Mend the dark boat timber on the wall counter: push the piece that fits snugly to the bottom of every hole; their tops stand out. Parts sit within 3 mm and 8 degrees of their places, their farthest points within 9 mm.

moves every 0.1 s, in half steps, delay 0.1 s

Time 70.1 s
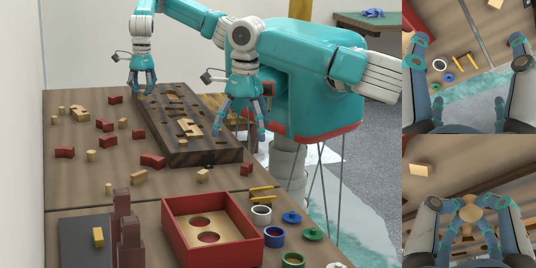C521 R450625676500600500580500561027t500483622i520500622m500523622r481500622e463556744 L522604534500600500446500584126t500573623i573500623m500427623r427500623e590568507

R502500607500500498500
R502500607
R503500597
R503498581
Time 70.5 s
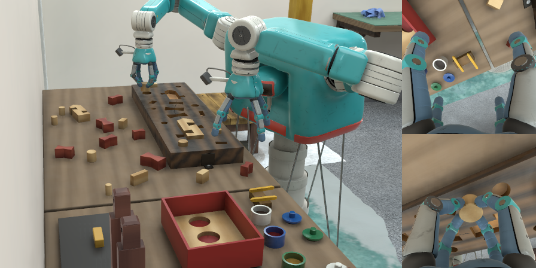C521 R450625699500600499580500561027t500483622i520500622m500523622r481500622e480558762 L522604534499600500446500584126t500573623i573500623m500427623r427500623e590568507

R501498556i460501467m501457463r539501467
R501500534i460501467m501457463r539501467
R502500518i460501467m501457463r539501467
Ri460501467m501457463r539502467
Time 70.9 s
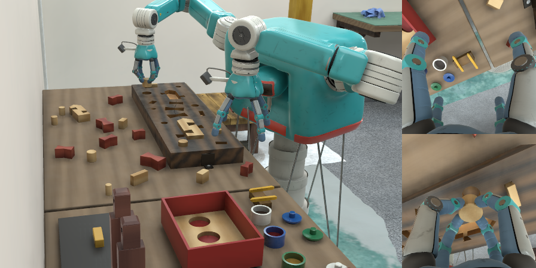C521 R450625708500600500580500561027t500483622i520500622m500523622r481500622e488559767 L522604534499600500446500584126t500573623i573500623m500427623r427500623e590568507

Ri460502467m501457463r539502467
Ri460502467m501457463r539502467
Ri460502467m501457463r539502467
Ri460502468m501457463r539502468
Ri460502468m501457463r539502468
Ri460502468m501457463r539502468
R502498496i460502467m501457463r539502468
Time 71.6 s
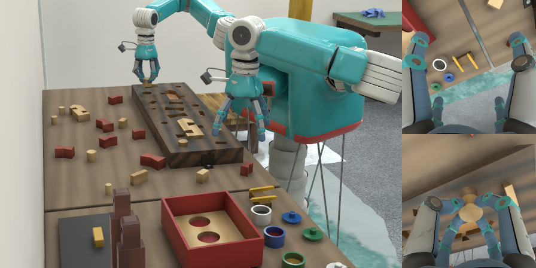C521 R450625708500600500580500561027t500483622i520500622m500523622r481500622e488559767 L522604534499600500446500584126t500573623i573500623m500427623r427500623e590568507

Ri460502468m501457463r539502468
Ri460502468m501457463r539502468
Ri460502468m501457463r539502468
R502502498i460502467m501457462r539502468
R500518496502500500500i460502467m501457462r539502468
R501534494504500498500i460502467m501457462r539502468
R500532496i460502467m501457462r539502468
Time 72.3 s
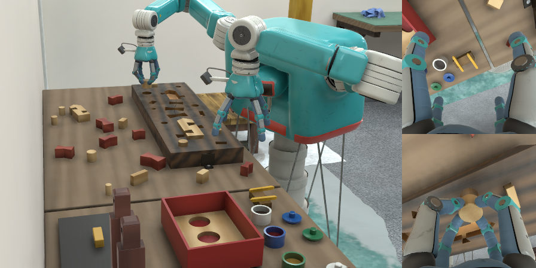C521 R450628708501600501580499561026t500483622i520500622m500522622r481500622e486559766 L522604534499600500446500584126t500573623i573500623m500427623r427500623e590568507

R502522498i460502467m501457462r539502468
R504514498i460502467m501457462r539502468
R504512498i460502467m501457462r539502468
R502514498i460502467m501457462r539502468
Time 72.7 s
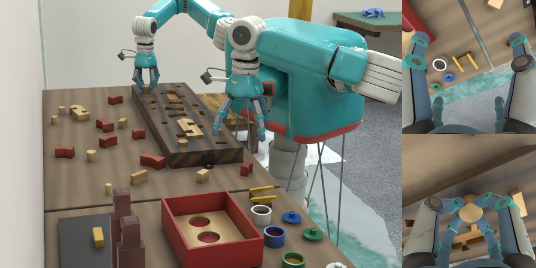C521 R450632708501600502580498561026t500483622i520500622m500522622r481500622e485559766 L522604534499600500446500584126t500573623i573500623m500427623r427500623e590568507

R502516498i460502467m501457462r539502468
R502514498i460502468m501457463r539502469
Ri460502468m501457463r539502469
Ri460502468m501457463r538502469
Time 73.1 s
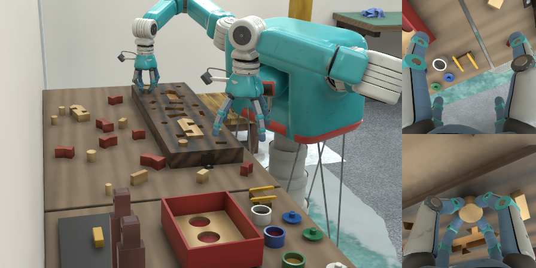C521 R449633708501600502580498561026t500483621i520500622m500522622r481500622e485559765 L522604534499600500446500584126t500573623i573500623m500427623r427500623e590568507

Ri460502468m501457463r538502469
R502510498i460502468m501457463r538503469
R502518498i460502468m501457463r538503469
R502526498i460503467m501457462r538503469
R502526498i460503467m501457462r538503469
R502522498i460503467m501457462r538503469
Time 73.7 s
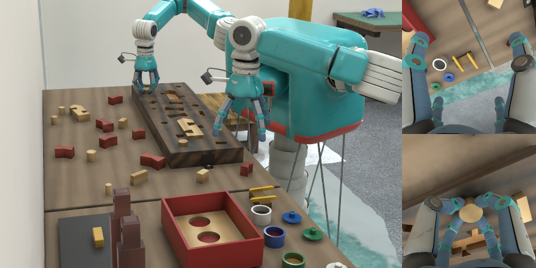C521 R449635708501600502580499561026t500483621i520500622m500523622r481500622e484559765 L522604534499600500446500584126t500573623i573500623m500427623r427500623e590568507

Rt500529479m500458467r539500467
R502520498
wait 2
R502510498t500516491i476500487m500474487r523500487
R502502498t500501500i499500500m500499500r501500500
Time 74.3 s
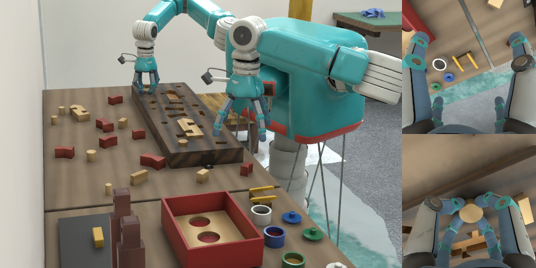C521 R449635708500600501580499561027t500483621i520500622m500523622r481500622e484559765 L522604534499600500446500584126t500573623i573500623m500427623r427500623e590568507

R502502498t500499500i501500500m500501500r499500500
R502502498t500498500i502500500m500502500r498500500
Rt500497500i503500500m500502500r498500500
Rt500493500i506500500m500505500r494500500
Rt500490501i507500501m500506500r492500501
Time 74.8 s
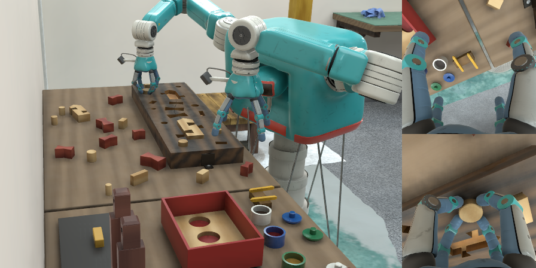C521 R449635708501600501580498561035t500479622i524500622m500527623r477500622e484559765 L522604534499600500446500584126t500573623i573500623m500427623r427500623e590568507

Rt500489501i508500501r491500501
Rt500489501i508500501m500504500r490500501
R504502498t500485501i513500501m500506501r485500501 L502502498
R504500500t500487501i512500500m500504500r486500500
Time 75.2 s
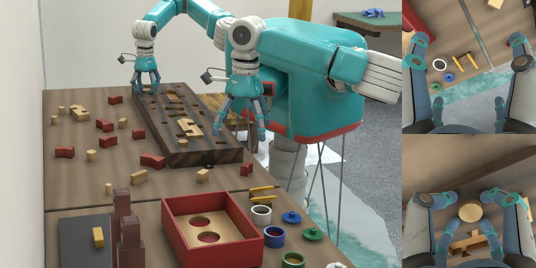C521 R449635708501600501580498561053t500466622i532500623m500533623r468500622e485559765 L522604534499600500446500584126t500573623i573500623m500427623r427500623e590568507

R504484502t500489501i511500500m500503500r488500500
R500466498498502502500t500497501i505500500m500501500
R482460480498512504500t500505500i497500500r502500500
R462466460500522502500t500507500i495500500r506500501
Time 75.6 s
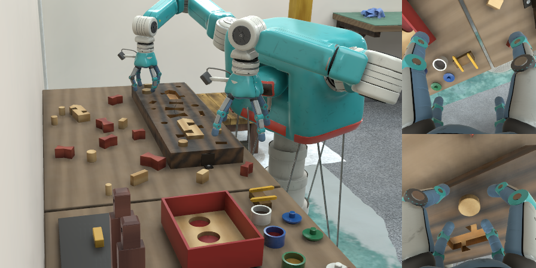C521 R448629707500600500582500558064t500459623i541500623m500536623r458500622e485559766 L522604534499600500446500584126t500573623i573500623m500427623r427500623e590568507

R443480444500530500500i495500500
R436490438500534500500t500503500r504500500
R436496438500536500500i498500500e437496446
R434498438500538500500
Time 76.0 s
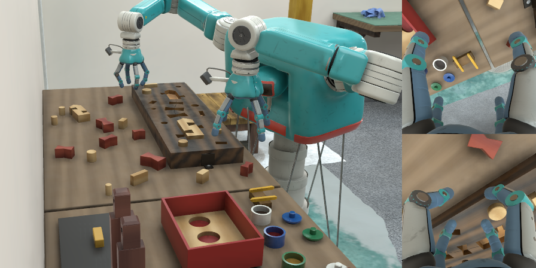C521 R435626695500600500593499536058t500464623i536500623m500536623r463500623e471559754 L522604534499600500446500584126t500573623i573500623m500427623r427500623e590568507

R433498440500538502500r501500500
R435502440500536502500
R435500440500536502500
R435500440500536500500
